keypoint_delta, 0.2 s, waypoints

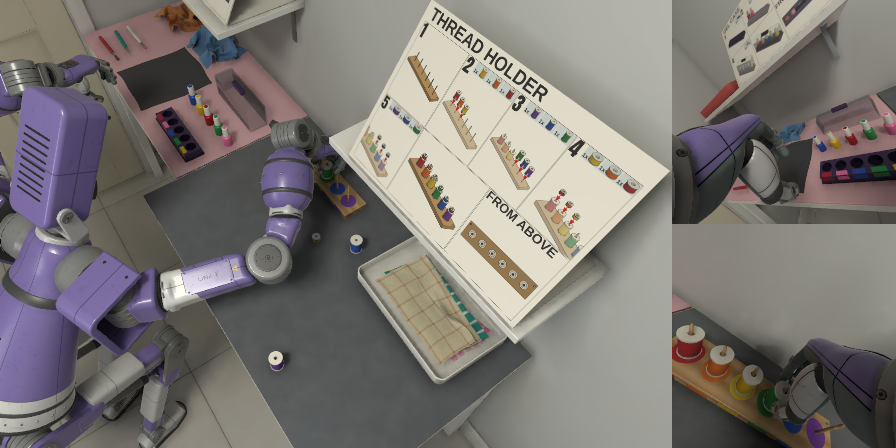R -21 1021 881, 2 100 2, 82 -3 57, 21, tips 14 26 124, 21 63 125, 4 61 125, -13 57 122. L -597 879 1022, 16 94 30, -44 34 -83, 40, tips 15 -19 124, 21 -74 126, 4 -74 125, -13 -74 122. Base. Camera 1081, 0 83 56, 100 0 0

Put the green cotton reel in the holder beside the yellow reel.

R500505500512500508488500492t501511498i499490497m500497499r500500500 L500500500502498504498502496t500500500i500501500m500501500r500500500 B500500500
